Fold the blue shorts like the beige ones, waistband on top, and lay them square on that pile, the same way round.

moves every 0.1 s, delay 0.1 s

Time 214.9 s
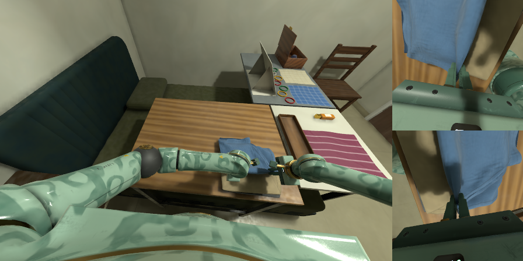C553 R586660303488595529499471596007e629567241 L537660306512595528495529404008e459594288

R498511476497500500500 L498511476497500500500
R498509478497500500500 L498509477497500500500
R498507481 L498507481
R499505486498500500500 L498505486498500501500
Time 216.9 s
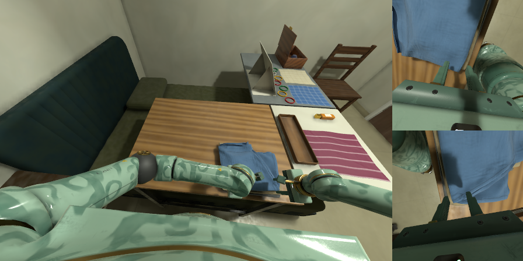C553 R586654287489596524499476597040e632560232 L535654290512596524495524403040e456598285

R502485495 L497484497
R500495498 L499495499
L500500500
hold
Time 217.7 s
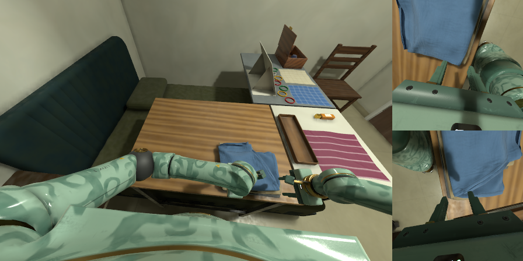C553 R588646284489596524499476597068e634552227 L531646289512597522495522403068e453596288

R511471490500500500515 L471477507494500501514
R512473489 L466480509494498501500
R512479488500500500508 L464486510494495501508
R512484489 L463491512495492500500
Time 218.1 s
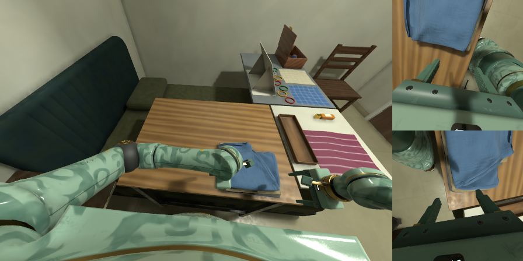C553 R592636280489596524499475597091e635543221 L520639292511598515496515401090e444594292

R512485489500500500508 L462494513496489500508
R512487489 L461496513496488500500
R511489489500499500508 L461496513496488500508
R512492490 L460497514496488500500
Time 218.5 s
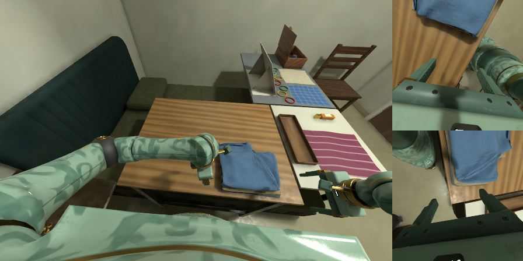C553 R597630276489596524499475597107e634534215 L504636298510599510512509401106e428591294

R512494490499500500503 L460498514496488501504
R509496492e497494491 L467499512497490500500
R506498495 L477499508498494500500
L488500504499497500500
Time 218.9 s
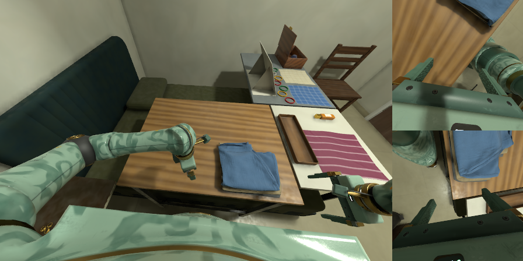C553 R602628272489596524498476597110e633529210 L489636303509599507528504404110e413588293

R501500499 L496500501500499501500
hold
hold
hold
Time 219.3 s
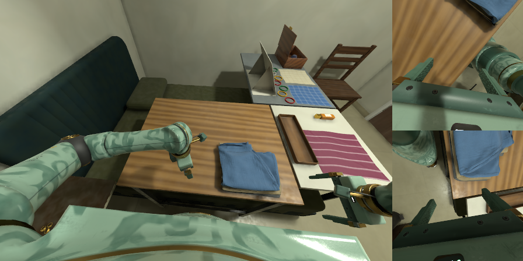C553 R602628272489596524498476597110e632528209 L487636304508599506529504404110e410587292

hold
hold
hold
hold
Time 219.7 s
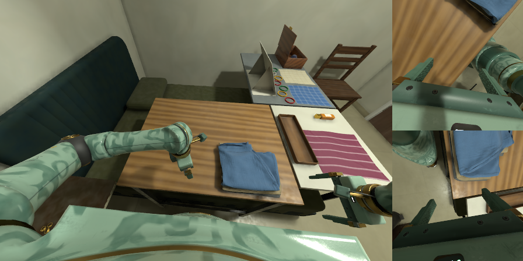C553 R602628272489596524498476597110e632528209 L487636304508599506529504404110e410587293

hold
hold
hold
hold
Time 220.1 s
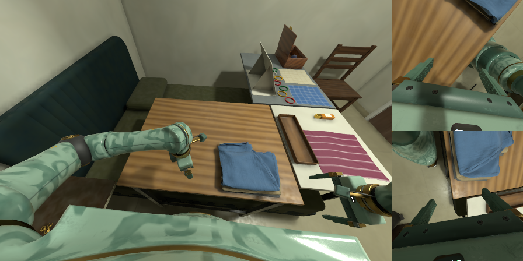C553 R602628272489596524498476597110e633528209 L487636304508599506529504404110e410587293

done
